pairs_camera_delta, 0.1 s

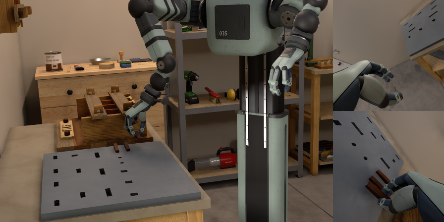R -106 78 1739, 5 97 23, -97 10 -21, 8, tips 12 28 104, 20 47 106, 5 48 105, -9 35 49. L 319 -59 1359, 5 97 23, 74 -19 65, 35, tips 13 -16 104, 20 -63 105, 5 -63 105, -8 -34 55. Base. Camera 540, -5 -97 -23

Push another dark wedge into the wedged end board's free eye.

R: position x=+0 y=+0 z=+0 grip=-8 thumb thumb_x=+1 thumb_y=+10 thumb_z=-3 index index_x=-1 index_y=-7 index_z=-2 middle middle_x=+0 middle_y=-4 middle_z=-1 ring ring_x=+0 ring_y=+0 ring_z=-1 | L: position x=+0 y=+0 z=+0 grip=-1 thumb thumb_x=+0 thumb_y=+0 thumb_z=+0 index index_x=+0 index_y=+0 index_z=+0 middle middle_x=+0 middle_y=+1 middle_z=+0 ring ring_x=+0 ring_y=+0 ring_z=+0 | base forward=+0 left=+0 turn_left=+0.0
